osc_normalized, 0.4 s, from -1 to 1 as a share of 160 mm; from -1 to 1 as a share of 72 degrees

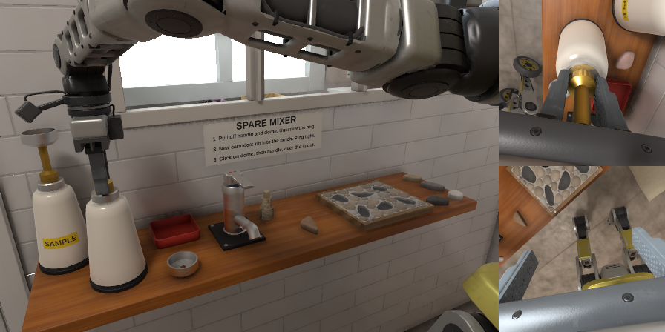R 335 67 377, 0 0 -100, 0 -100 0, 110. L 126 692 190, 0 0 -100, 93 37 0, 29. Base. Camera -394 411 406, 94 5 -34, 5 -100 -2

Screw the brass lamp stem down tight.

[0.000, 0.000, 0.000, 0.000, 0.000, 0.000, -1.00, 0.000, -0.001, -0.001, 0.004, -0.001, -0.678, 1.00, 0.000, 0.000, 0.000]
